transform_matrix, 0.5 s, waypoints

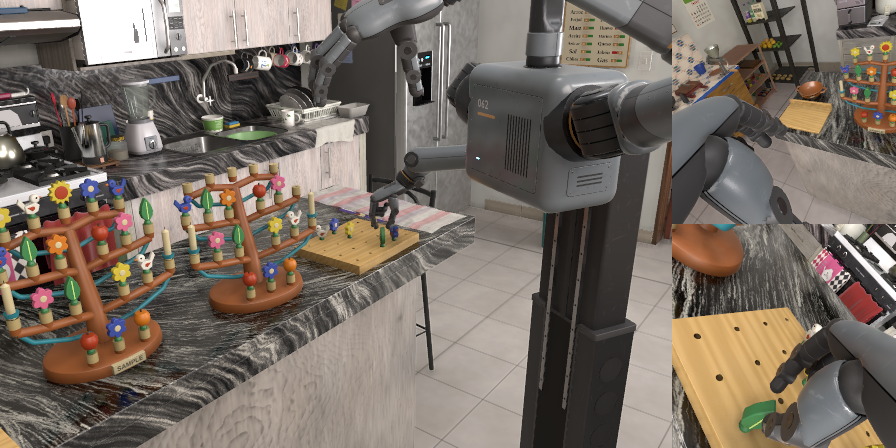R 99 -605 100, 7 -1 -100, 87 -49 7, 9, tips 17 29 124, 25 64 125, 6 44 75, -13 40 66. L 530 278 641, -2 -34 -94, -96 26 -7, 96, tips 17 13 122, 29 -106 123, 6 -107 125, -18 -107 121. Base. Camera 836 969 743, -33 -88 -35, -93 36 -3
right matrix: 0.492 0.868 0.071 0.099 0.870 -0.492 -0.013 -0.605 0.024 0.068 -0.997 0.100; gripper: 0.009; thumb: 0.017 0.029 0.124; index: 0.025 0.064 0.125; middle: 0.006 0.044 0.075; ring: -0.013 0.040 0.066
left matrix: -0.265 -0.964 -0.025 0.530 -0.904 0.258 -0.341 0.278 0.335 -0.068 -0.940 0.641; gripper: 0.096; thumb: 0.017 0.013 0.122; index: 0.029 -0.106 0.123; middle: 0.006 -0.107 0.125; ring: -0.018 -0.107 0.121
base: 0.000 0.000 0.000

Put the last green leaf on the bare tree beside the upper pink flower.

right matrix: 0.487 0.871 0.071 0.100 0.873 -0.487 -0.012 -0.605 0.024 0.068 -0.997 0.076; gripper: 0.000; thumb: 0.017 0.037 0.123; index: 0.025 0.055 0.124
left matrix: -0.265 -0.964 -0.025 0.531 -0.904 0.258 -0.341 0.278 0.335 -0.068 -0.940 0.641
